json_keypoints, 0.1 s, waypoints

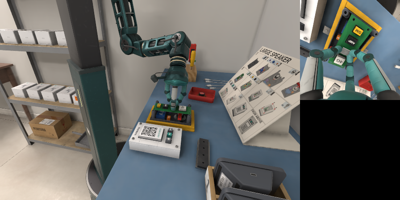R 119 -361 921, -1 0 -100, 76 65 0, 14, tips 0 -33 152, 6 3 153, -5 3 153. Base. Camera -290 -746 1239, 52 71 -48, 81 -59 0
{"arm": {"points": [119.6, -361.0, 1041.2, 106.1, -371.7, 921.2, 131.8, -349.8, 921.1], "thumb": [0.0, -32.6, 151.7], "index": [5.9, 3.4, 153.1], "middle": [-5.3, 3.1, 153.2]}, "base": [0.0, 0.0, 0.000]}

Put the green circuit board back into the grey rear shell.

{"arm": {"points": [119.6, -360.0, 1039.1, 104.5, -372.2, 919.1, 133.4, -347.5, 919.0], "thumb": [0.0, -21.2, 147.9], "index": [-13.0, -7.5, 140.1], "middle": [13.6, -7.9, 140.2]}, "base": [0.2, 0.0, 0.000]}
